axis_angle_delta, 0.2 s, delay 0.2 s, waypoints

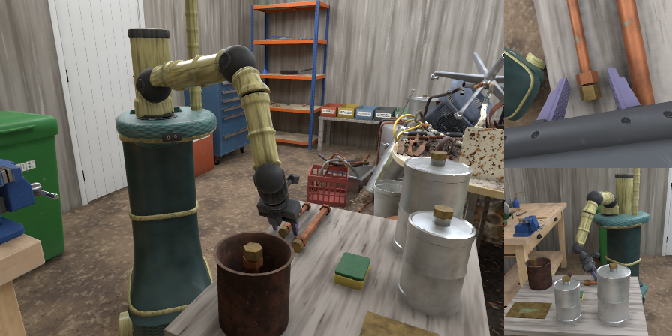R 465 328 20, -37 36 -86, 70 71 0, 53. Camera 1298 -20 500, -91 27 -31, 28 96 0

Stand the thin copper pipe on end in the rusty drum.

position: -0.2 0.3 -0.3; rotation: -0.02 -0.43 -0.90 0.4
